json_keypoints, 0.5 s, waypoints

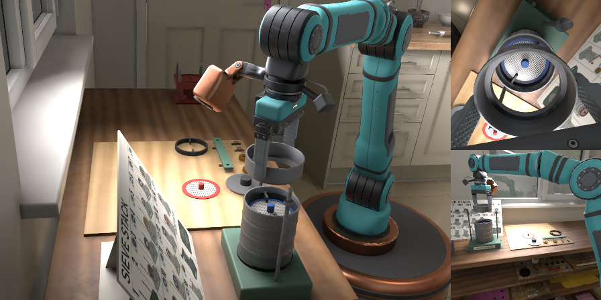R 702 431 261, -1 0 -100, 80 59 -1, 105. Camera 1098 1100 647, -37 -82 -44, -93 37 7
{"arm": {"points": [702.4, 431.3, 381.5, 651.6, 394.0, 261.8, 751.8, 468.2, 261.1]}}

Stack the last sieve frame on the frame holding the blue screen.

{"arm": {"points": [698.3, 435.0, 327.9, 652.1, 399.8, 208.3, 743.5, 469.3, 207.6]}}
